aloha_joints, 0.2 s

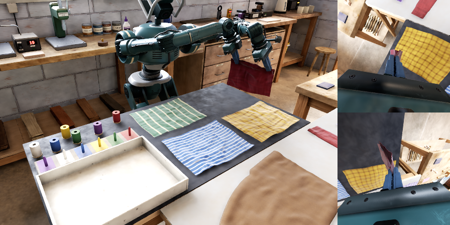R joints 105 -17 -78 56 -85 78 -122, 455 241 232, 16 40 -90, -33 88 34, 2. L joints 111 30 -100 67 76 -100 -132, 614 296 233, 26 43 -86, 33 -88 -34, 3. Torso joints 290. Base. Camera 1349 -759 651, -73 47 -50, 53 85 2
[1.945, 0.522, -1.742, 1.168, 1.324, -1.743, -2.304, 0.02, 1.834, -0.296, -1.366, 0.976, -1.479, 1.367, -2.133, 0.02, 0.290, 0.000, 0.000, 0.000]

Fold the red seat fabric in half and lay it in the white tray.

[1.946, 0.523, -1.742, 1.169, 1.323, -1.743, -2.303, 0.01, 1.834, -0.296, -1.366, 0.975, -1.479, 1.367, -2.133, 0.01, 0.290, 0.008, -0.032, -0.020]
